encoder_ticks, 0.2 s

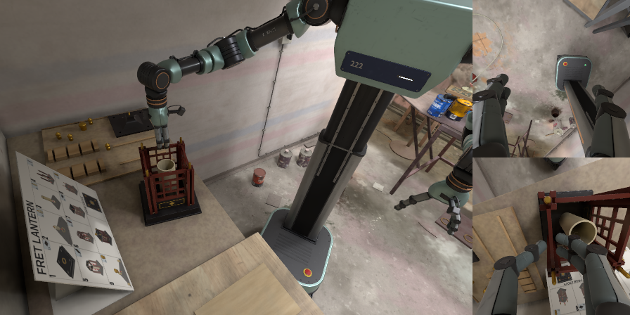R joints 11 52 77 53 -93 -57, 452 -561 1074, 2 4 -100, 67 74 4, 14, tips 0 -16 146, 12 15 147, -12 15 146. L joints -25 26 137 25 -108 109, 270 285 1055, 0 0 -100, 0 -100 0, 126, tips 0 75 145, 12 -74 147, -12 -74 147. Torso joints 945. Base. Camera 993 -70 1669, -69 -27 -67, -46 88 11
2177,2644,2929,2655,995,1396,14,0,-16,146,12,15,147,-12,15,146,1760,2343,3606,2327,824,3294,126,0,75,145,12,-74,147,-12,-74,147,945,0,0,2048

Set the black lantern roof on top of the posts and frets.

2179,2676,2961,2688,969,1418,43,0,-34,146,12,33,147,-12,33,146,1760,2343,3606,2326,823,3293,126,0,75,145,12,-74,147,-12,-74,147,945,0,0,2048
